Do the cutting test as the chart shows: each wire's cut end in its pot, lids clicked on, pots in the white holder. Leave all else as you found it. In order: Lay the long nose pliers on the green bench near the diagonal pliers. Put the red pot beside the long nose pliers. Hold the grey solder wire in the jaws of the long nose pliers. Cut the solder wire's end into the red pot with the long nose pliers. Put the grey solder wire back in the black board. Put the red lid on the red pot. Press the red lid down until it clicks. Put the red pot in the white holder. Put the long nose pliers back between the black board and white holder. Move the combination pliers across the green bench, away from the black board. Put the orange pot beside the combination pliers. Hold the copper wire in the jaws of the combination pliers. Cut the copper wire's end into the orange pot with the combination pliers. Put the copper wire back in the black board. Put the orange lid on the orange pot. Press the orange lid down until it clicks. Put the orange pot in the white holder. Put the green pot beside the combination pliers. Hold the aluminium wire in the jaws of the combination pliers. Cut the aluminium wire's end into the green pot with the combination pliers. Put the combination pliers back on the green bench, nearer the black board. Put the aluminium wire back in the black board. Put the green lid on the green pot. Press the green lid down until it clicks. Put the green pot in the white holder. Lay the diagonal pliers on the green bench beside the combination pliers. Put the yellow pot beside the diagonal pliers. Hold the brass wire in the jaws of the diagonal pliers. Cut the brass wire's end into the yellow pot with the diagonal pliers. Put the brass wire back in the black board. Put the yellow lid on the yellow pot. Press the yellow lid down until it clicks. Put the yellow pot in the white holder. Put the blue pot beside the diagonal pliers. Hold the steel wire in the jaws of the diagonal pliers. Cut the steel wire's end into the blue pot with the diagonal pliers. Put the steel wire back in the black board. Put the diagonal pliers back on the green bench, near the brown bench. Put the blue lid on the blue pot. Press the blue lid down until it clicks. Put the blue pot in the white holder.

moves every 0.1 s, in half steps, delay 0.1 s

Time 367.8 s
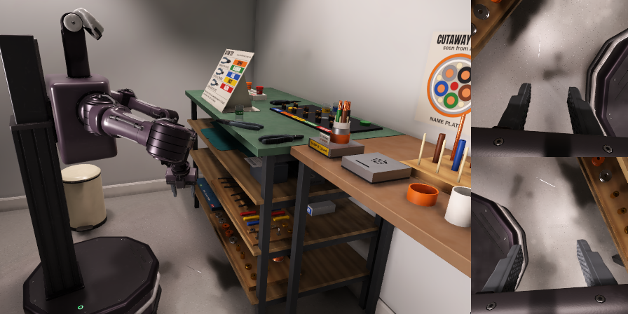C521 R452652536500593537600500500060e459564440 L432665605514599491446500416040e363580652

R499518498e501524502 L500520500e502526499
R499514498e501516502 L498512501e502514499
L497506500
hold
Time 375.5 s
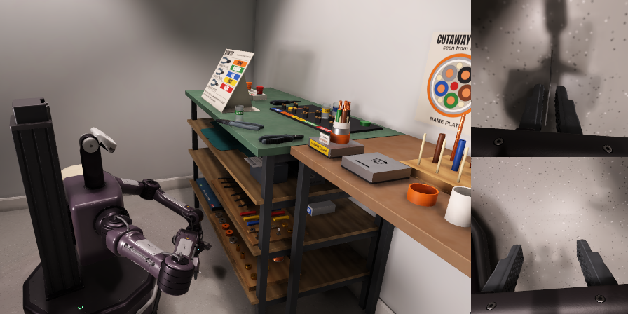C521 R452751536500593537600500500060e459665440 L451793606500600500446500416012e389693632

hold
hold
L498516501
L498530501502498499500
L497526500
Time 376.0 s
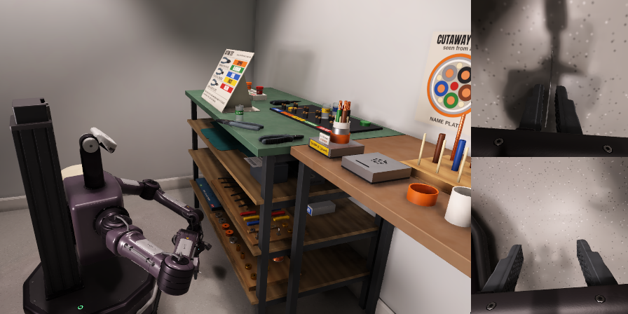C521 R452751536500593537600500500060e459665440 L451795606500600500446500416012e389693631

L498514501
L500510500
L500508500
L500504500
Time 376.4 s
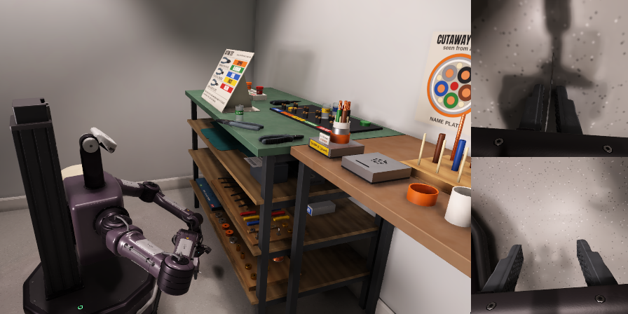C521 R452751536500593537600500500060e459665440 L451799606500600500447501415012e390695630

hold
L500504500500500500500
hold
L500504500500500500487
L500502500
Le504496499
L499500498
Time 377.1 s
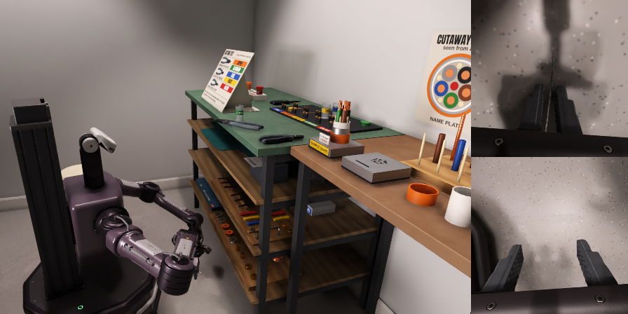C521 R452751536500593537600500500060e459665440 L451799606500600500447500415012e390695629

hold
hold
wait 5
L498498501
hold
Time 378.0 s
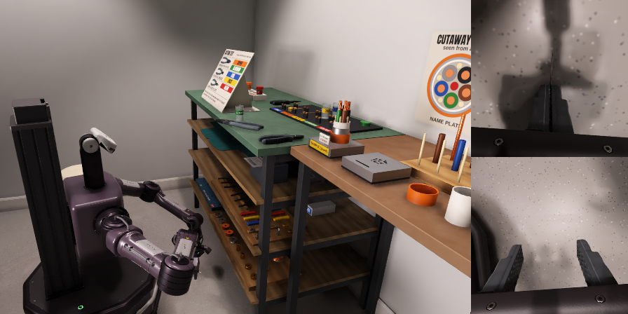C521 R452751536500593537600500500060e459665440 L451799606500600500447500415001e390695630

L501496502
L502494499
L502494499
L500494500
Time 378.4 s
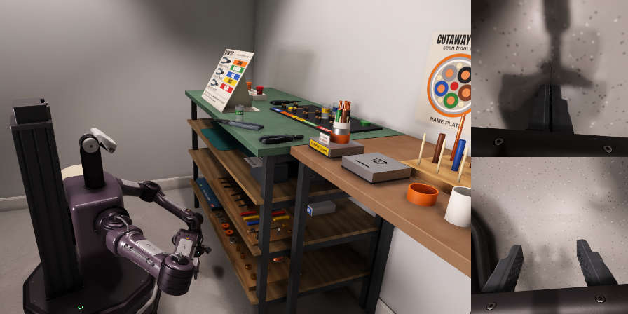C521 R452751536500593537600500500060e459665440 L451799606500600500447500415001e390694630

L500492500
hold
hold
L498500501
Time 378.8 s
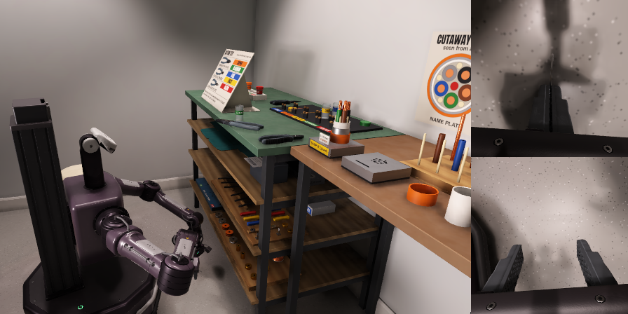C521 R452751536500593537600500500060e459665440 L451798606500600500447500415001e390694630

hold
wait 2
R500506518506486500460 L496478495
R503514540511470501460 L494458490500502500500
R504520554514464501460 L491456487500508500500
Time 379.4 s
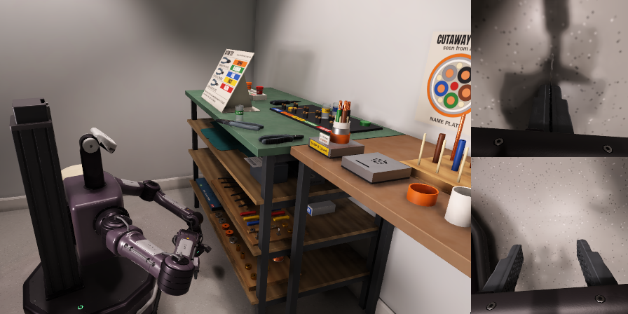C521 R452752538498592538600500504060e459666440 L450796606500600500447500415001e390693631

R505524564514466501500 L487464479500512500500
R506526569513466502500 L485470476500514500500
R506526569513466502469 L482472473500514500500
R508524567514466504500e531514566 L484472472500514500500
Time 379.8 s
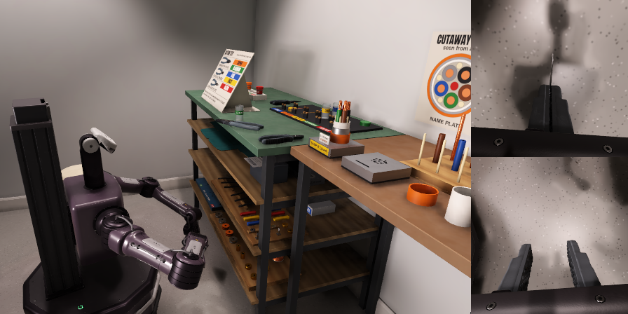C521 R453758551485588545595500531031e466669450 L448788602500600500440500420001e388690634

R506524566512466505500e529514573 L483472475500514500500
R504524566511466506500e523520573 L483472475500514500500
R498526562511468506500e520520578 L483472475500514500500e507476505
R494526558510474505500 L485474473500514500500e514464504
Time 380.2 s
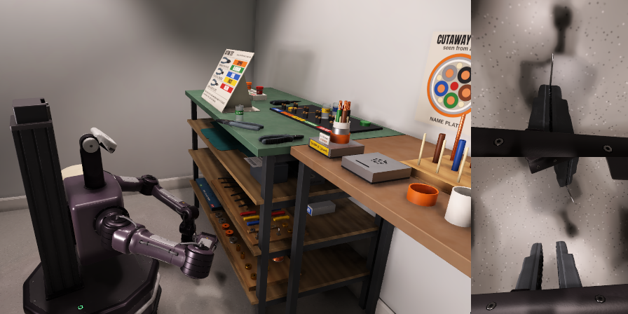C521 R454763566469583547584500555014e472673466 L444782596500600500432500427001e388688636

R491526550507480505500 L486476478500512500500e513468502
R483528544 L491486487e507484499
R480526538502498499500 L497494497500502500500
R487516522
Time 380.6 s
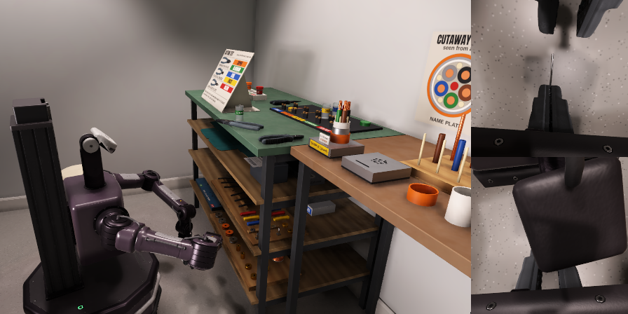C521 R452770578459579546574500567014e474677481 L441777591500600501426501433001e390682636

R497504508500500500500
hold
hold
R495508504
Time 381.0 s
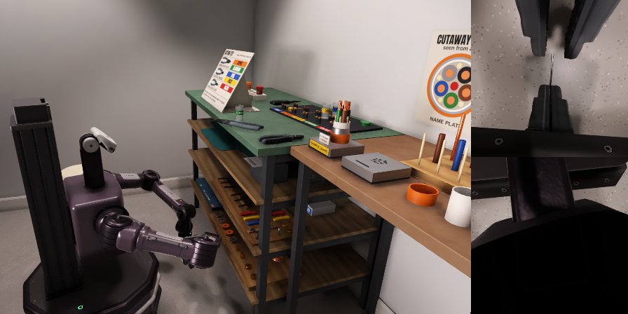C521 R450772581459579546574500567014e474679484 L441777591500600501426501433001e390681636

R489516509
R488520513
R489518515
R489518512
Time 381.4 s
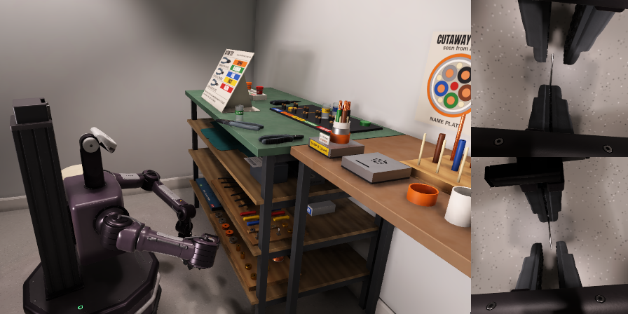C521 R449775583459579546574500567014e473681486 L441777591500600501426501433001e390681636

R489516509
R494508505
hold
hold
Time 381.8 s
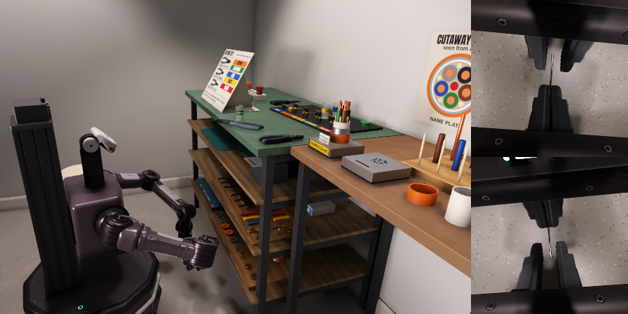C521 R447779585459579545574500567014e473683489 L441777591500600501426501433001e390681636

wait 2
R501498502500500500486
hold
R501498502
hold
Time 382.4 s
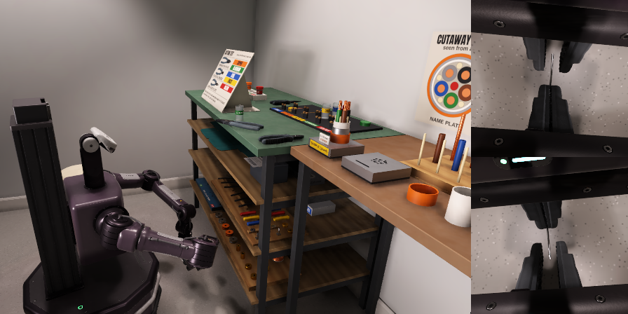C521 R447778585459579546574500567014e473683489 L441777591500600501426501433001e390681636

hold
R500500500
hold
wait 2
L499498498498500501511
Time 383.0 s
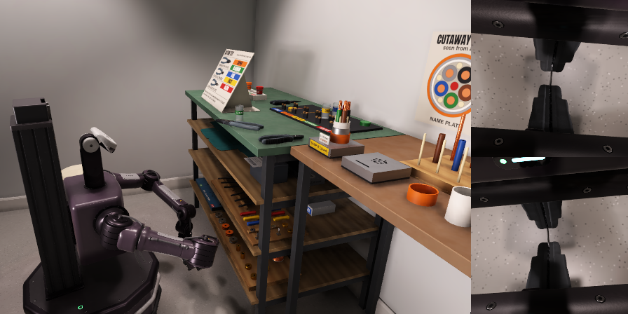C521 R447779585458579545574500568000e473683489 L441777591500600501426501433001e390681636

hold
hold
hold
hold
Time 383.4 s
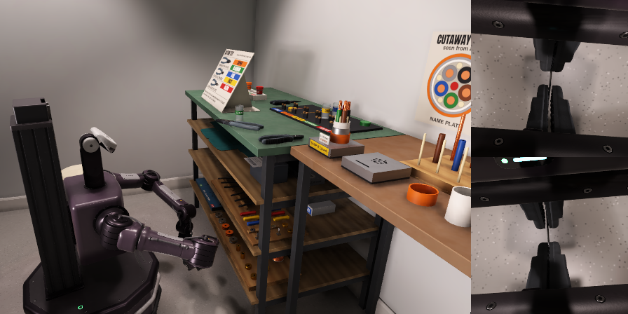C521 R447779585458579545574500567000e473683489 L441777591500600500426500433010e390682636

hold
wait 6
L500502500
L501506502502502499500
L501506502502504499500
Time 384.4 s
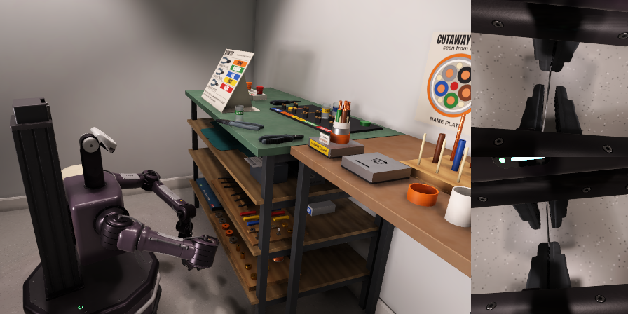C521 R447779585459579546574500567000e473683489 L441777591500600500426500433011e390682636

L500504500500504500500
L500502500
hold
hold
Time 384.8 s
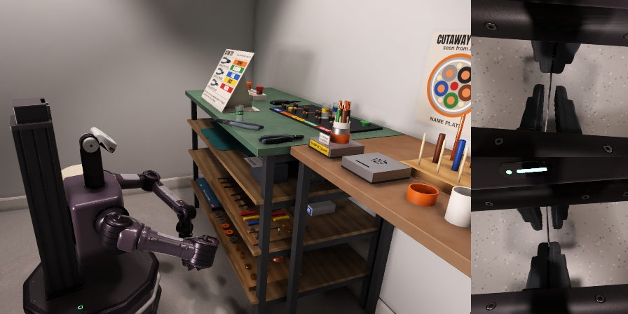C521 R447779585459579545574500567000e473683489 L442779592500600501424500435011e390682636

L500500500499500498497
hold
L500498500500500500500
hold
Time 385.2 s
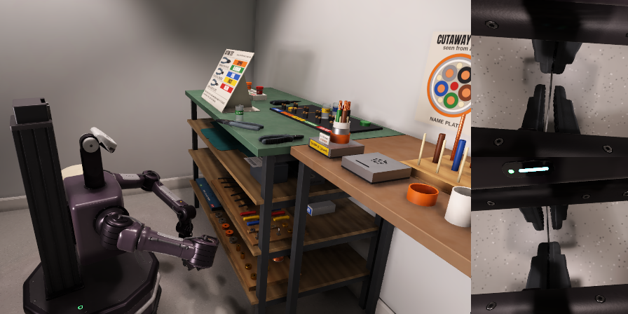C521 R447779585459579545574500567000e473683489 L442779592500600500424500435007e390682636

L500498500500500500497
hold
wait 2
R500498500502500499530
L500500500500500500496
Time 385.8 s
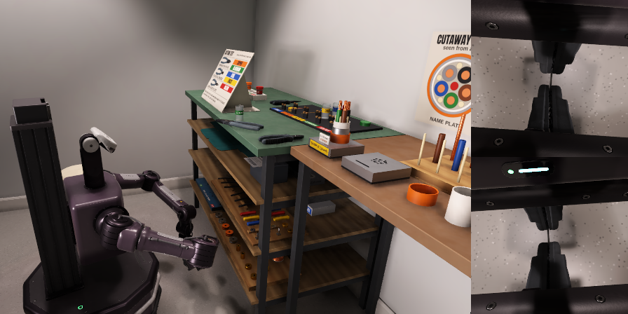C521 R447779585459579546574500567000e473683489 L442779592500600500424500435001e390682636

R500498500500500500500
hold
hold
hold
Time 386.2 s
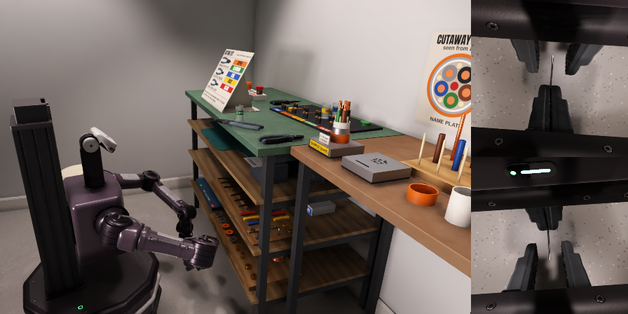C521 R447779585459579546574500567030e473683489 L442779592500600500424500435001e390682636

hold
hold
R505486490
R516464470
R520462456496508495500
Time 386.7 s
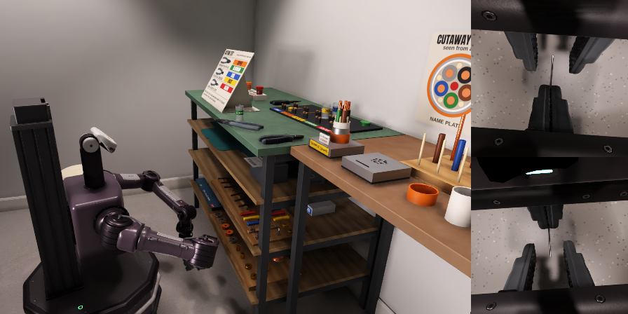C521 R448776584459579546574500567031e473683488 L442779592500600500424500435001e390682636

R514480449487518490500
R507496444481524487500
R504502444480526486500e500482466
R500506442478526487500 L489494512500492500500
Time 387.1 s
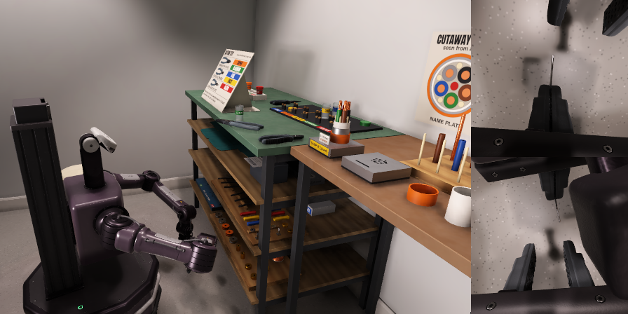C521 R451773572472586543583500556031e473678477 L442779592500600500424500435001e390682636

R500506442478526487500 L470488536500476500500
R500504439477528488500 L458484552500466500500
R499504440477528491500 L458484555500464500500
R499504440478526493500 L467488542500472500500
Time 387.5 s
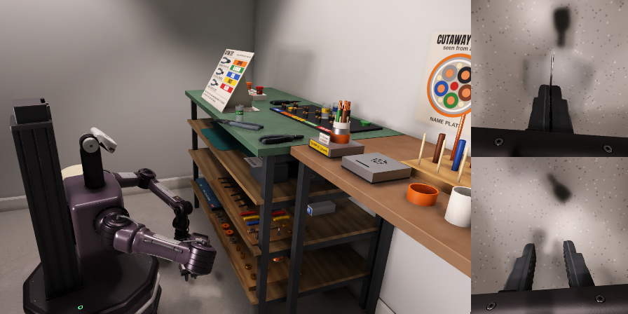C521 R451774559488594531593500537031e473675472 L435776600500600500438500422001e383682642

R499504440476526494500 L484496519500486500500
R499504440476526494500e502492509
R499504440475526495500 L500498500
R499502443475528495500
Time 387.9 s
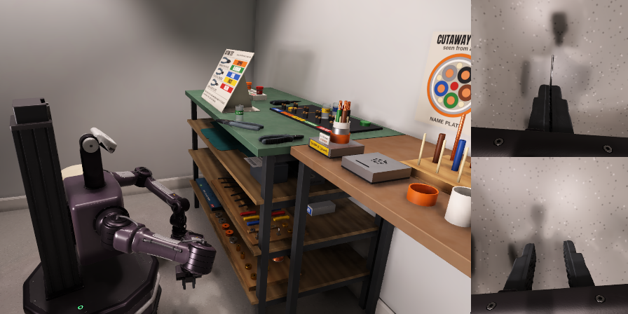C521 R451775545497599516598500517031e473674470 L432776604500600500446500416001e377681646

R497502447475528498500
R494502463480520499500
R497500484
R499500496497502500500
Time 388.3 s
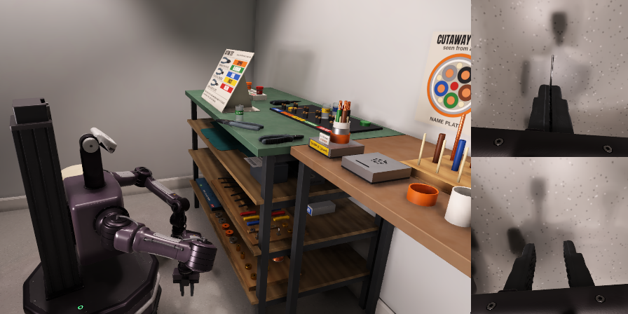C521 R451776536501600501600499500031e474674473 L432775604500600500446500416001e377681646

hold
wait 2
R500498500
R500494500 L500496500e504492499
R500490500e501490502 L500490500e504486499
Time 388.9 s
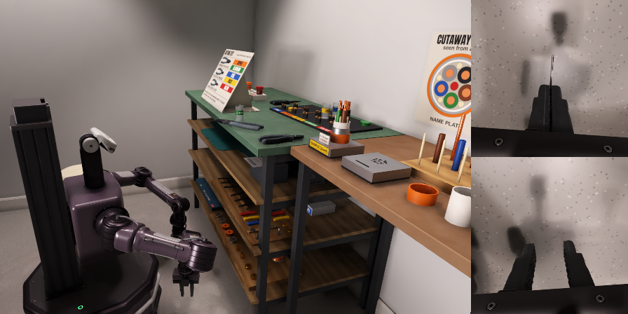C521 R451776536501600500600499500031e474674474 L432775604500600500446500416001e377681646

R500484500e500484503 L500482500e502484499
R498476501e500478503 L497478500e502478499
R500470500e501472502 L498472501e502472499
R500466500e500468500 L500466500e502468499
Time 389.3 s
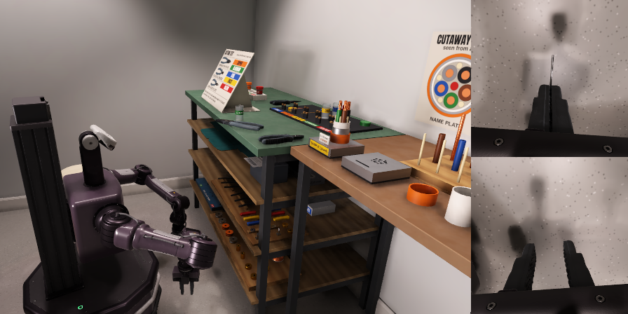C521 R451772536501600500600499500031e474670474 L432772604500600500446500416001e378677646

R500460500e500462500 L500458500e502462499
R500454500e500458500 L500452500e500460500
R500448500e502456499 L500448500e500458500
R500454500e500458500 L500456500e500460500
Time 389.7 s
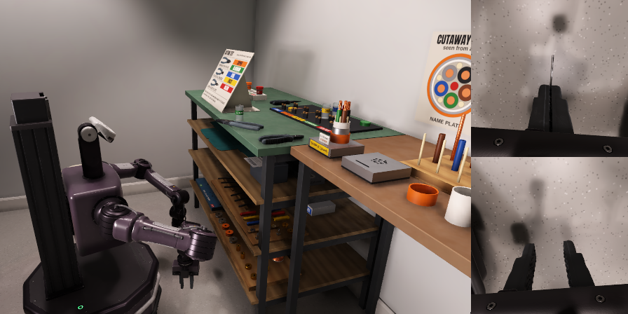C521 R451763536500600500600500500031e474662474 L432763604500600500446500416001e378669646

R500456500e500458500 L500456500e502458499
R500456500e500458500 L499456498e502456499
R500456500e501458502 L500456500e502458499
R499458498e501460502 L500458500e502462499
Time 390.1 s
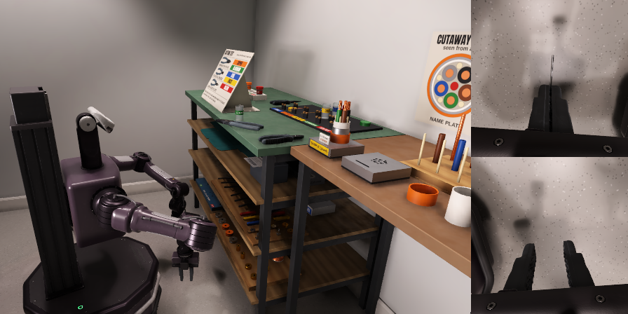C521 R451753536500600500600500500031e474652473 L432753604500600500446500416001e378659646

R499462498e501462502 L500460500e502464499
R500464500e500464500 L500464500e502464499
R500460500e500462500 L498462501e502462499
R500458500e501462502 L499460498e502462499
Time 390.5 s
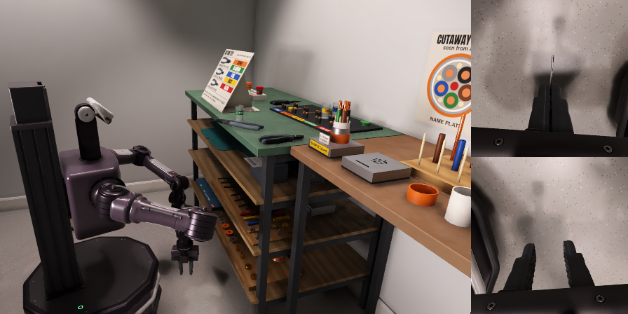C521 R451744536500600500600500500031e474644473 L432744604500600500446500416001e378650646

R500464500e500466503 L499464498e502466499
R500466500e500466503 L500464500e502466499
R500464500e500464500 L500462500e502464499
R500460500e500462500 L500460500e502462499
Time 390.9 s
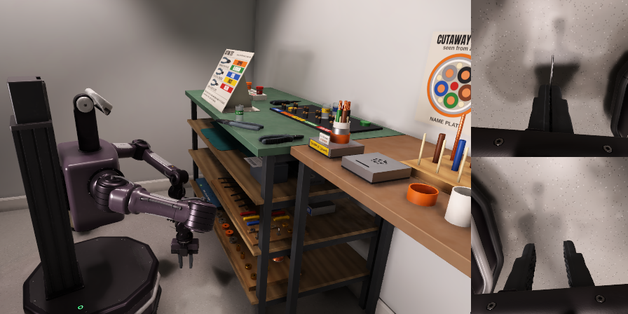C521 R451736536500600500600500500031e474635474 L432736604500600500446500416001e378642646

R497456500e500460500 L497458500e500460500
R497458500e501460502 L498458501e500460500
R500460500e501462502 L500460500e502462499
R500460500e500462500 L500460500e502464499
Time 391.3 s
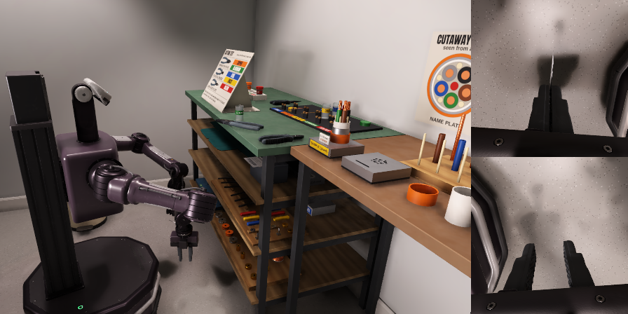C521 R450727536501600500600499500031e474626473 L432727604500600500446500416001e378633646

R500460500e500462500 L499460498e502462499
R500460500e501462502 L500460500e502462499
R500464500e500464503 L500464500e502466499
R499462498e500462500 L500462500e502464499
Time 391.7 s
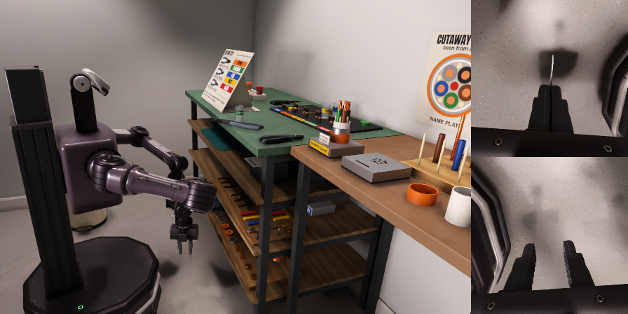C521 R451719536501600500600499500031e474618473 L432718604500600500446500416001e378624646

R499460498e500462500 L499460498e502460499
R500456500e501460502 L499456498e502458499
R500458500e500460503 L497458500e502462499
R498458501e500460503 L498458501e500462500
